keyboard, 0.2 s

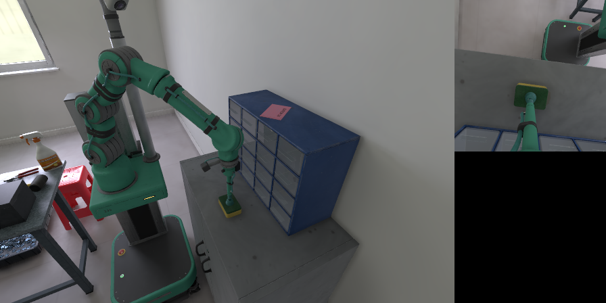R -9 643 579, 0 100 1, -65 -1 76, 40. Camera 670, -2 56 83, 100 3 0

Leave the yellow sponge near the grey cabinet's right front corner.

> a4 f1 w30
